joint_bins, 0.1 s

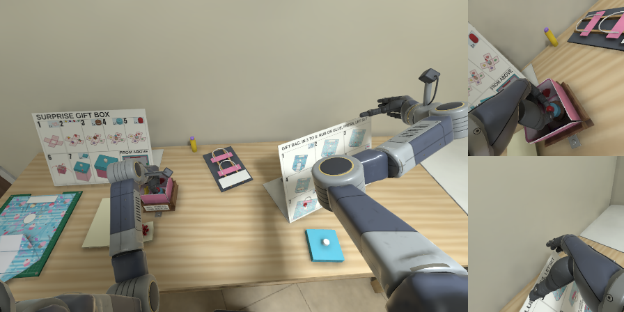R joints 1 73 68 64 -11 -67 4, 712 -425 1092, 62 54 -57, 65 -76 0, 96, tips 15 -12 123, 21 106 124, 4 106 125, -13 107 122, -28 104 102. L joints 10 22 9 85 1 -74 -11, 539 319 829, -8 2 -100, -99 -14 8, 4, tips 16 -32 124, 16 -58 125, 6 -45 62, -10 -43 56, -22 -42 51. Torso joints 609. Base. Camera 115 4 1471, 69 4 -73, 5 -100 0

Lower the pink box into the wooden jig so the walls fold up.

128 128 128 128 128 128 128 255 128 128 128 128 128 128 128 128 128 128 128 128 128 128 128 128 127 128 127 128 131 128 0 128 128 128 128 128 128 128 128 128 128 128 128 128 128 128 128 128 128 128
